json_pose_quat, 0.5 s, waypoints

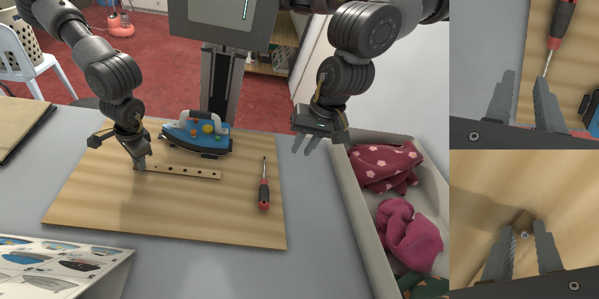R 555 -138 814, 0 0 -100, -58 -81 0, 22. L 509 301 964, 0 0 -100, 0 -100 0, 22. Camera 917 126 1367, -66 -3 -75, -17 98 11
{"right": {"position": [0.555, -0.138, 0.814], "rotation": [0.001, -0.952, 0.306, -0.001], "gripper": 0.022}, "left": {"position": [0.509, 0.301, 0.964], "rotation": [0.002, 1.000, -0.001, -0.001], "gripper": 0.022}}

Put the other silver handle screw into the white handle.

{"right": {"position": [0.556, -0.138, 0.814], "gripper": 0.000}, "left": {"position": [0.509, 0.300, 0.964], "rotation": [0.001, 1.000, -0.001, 0.000]}}
